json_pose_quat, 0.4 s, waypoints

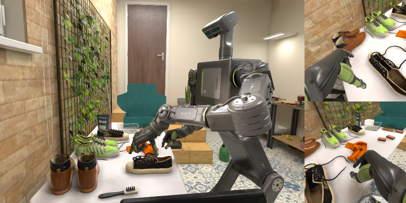R 273 -144 76, 63 17 -76, 25 -97 -1, 6, tips 15 32 124, 15 61 125, 7 44 74, -10 40 66, -21 39 59. L 450 59 140, -10 -23 -97, -92 39 0, 68, tips 17 9 124, 15 -105 124, 6 -43 74, -10 -40 66, -21 -39 60. Base. Camera 643 811 467, -29 -95 -13, -96 29 2
{"right": {"position": [0.273, -0.144, 0.076], "rotation": [0.047, -0.930, -0.119, -0.344], "gripper": 0.006, "thumb": [0.015, 0.032, 0.124], "index": [0.015, 0.061, 0.125], "middle": [0.007, 0.044, 0.074], "ring": [-0.010, 0.040, 0.066], "little": [-0.021, 0.039, 0.059]}, "left": {"position": [0.450, 0.059, 0.140], "rotation": [0.106, 0.546, -0.828, 0.070], "gripper": 0.068, "thumb": [0.017, 0.009, 0.124], "index": [0.015, -0.105, 0.124], "middle": [0.006, -0.043, 0.074], "ring": [-0.010, -0.040, 0.066], "little": [-0.021, -0.039, 0.060]}, "base": [0.000, 0.000, 0.000]}

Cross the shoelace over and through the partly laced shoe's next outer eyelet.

{"right": {"position": [0.274, -0.144, 0.076], "gripper": 0.035, "thumb": [0.015, 0.006, 0.126], "index": [0.014, 0.090, 0.127], "middle": [0.006, 0.044, 0.074]}, "left": {"gripper": 0.072, "thumb": [0.015, 0.012, 0.123], "index": [0.016, -0.106, 0.124], "middle": [0.005, -0.043, 0.074], "little": [-0.021, -0.039, 0.059]}}
